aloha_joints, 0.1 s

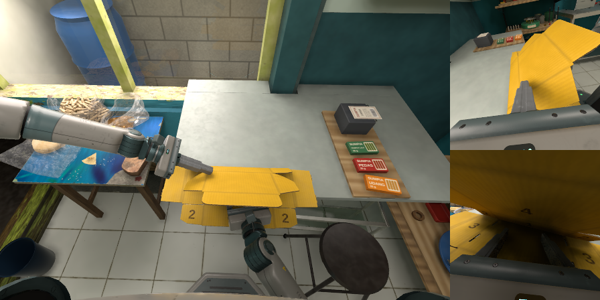R joints -18 8 -34 114 -52 -30 51, 487 -35 17, 95 20 -25, 21 -98 0, 90. L joints 84 44 -129 106 3 20 53, 497 72 90, -2 -87 -50, -100 3 -1, 0. Torso joints 837. Base. Head 2 53. Camera 125 5 704, 60 2 -80, 3 -100 0
[1.461, 0.773, -2.258, 1.848, 0.059, 0.342, 0.933, 0.00, -0.310, 0.145, -0.600, 1.992, -0.908, -0.520, 0.886, 0.70, 0.837, 0.000, 0.000, 0.000, 0.033, 0.927]

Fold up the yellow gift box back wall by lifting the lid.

[1.465, 0.769, -2.265, 1.847, 0.059, 0.349, 0.939, 0.00, -0.300, 0.157, -0.612, 1.986, -0.867, -0.556, 0.867, 0.70, 0.836, 0.000, 0.000, 0.000, 0.035, 0.924]
